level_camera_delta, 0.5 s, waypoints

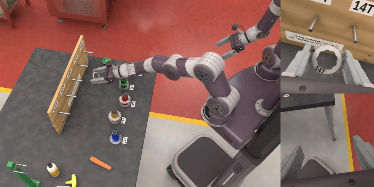R 449 1037 1001, -71 70 4, 8 2 100, 94. L -209 1116 880, -92 39 9, 9 -2 100, 59. Base. Camera 1252, 2 82 57, 100 -3 0

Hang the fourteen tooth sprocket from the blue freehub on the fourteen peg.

R500500500500500500500 L481498556499509519490 B500500500
